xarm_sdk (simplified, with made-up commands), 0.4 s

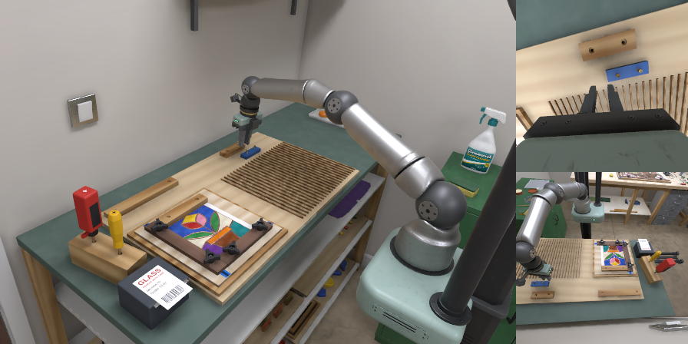R 762 -148 99, 8 -1 -100, -13 -99 0, 20. Base. Camera -21 929 762, 47 -72 -51, -80 -59 8
arm.set_servo_cartesian([761.6, -147.7, 98.7, -179.9, -4.9, -7.6])
arm.set_gripper_position(157)
base.move(0.0, 0.0, 0.0)

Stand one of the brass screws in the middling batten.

arm.set_servo_cartesian([769.7, -185.6, 78.6, -180.2, -5.5, 0.4])
